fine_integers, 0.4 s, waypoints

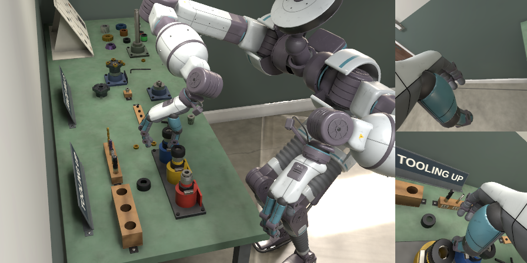R 712 19 955, 4 -1 -100, 75 -66 4, 49, tips 21 30 152, 34 99 154, 9 99 154. L 661 529 1036, 0 1 -100, -95 -31 0, 62, tips 21 -17 154, 34 -99 155, 9 -99 155. Camera 1292 1105 1851, -45 -69 -57, -85 53 4
71221,1926,95494,28407,12804,486,4869,2132,2966,15210,3354,9852,15427,905,9897,15418,66085,52904,103566,-25351,18483,109,6177,2103,-1661,15357,3359,-9876,15503,874,-9879,15485

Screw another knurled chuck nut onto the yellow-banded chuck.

68983,6256,95253,28299,12929,427,6743,1837,1020,15326,3333,9806,15409,901,9901,15414,65970,53164,103505,-25362,18474,95,6235,2118,-1569,15377,3358,-9898,15504,871,-9885,15480
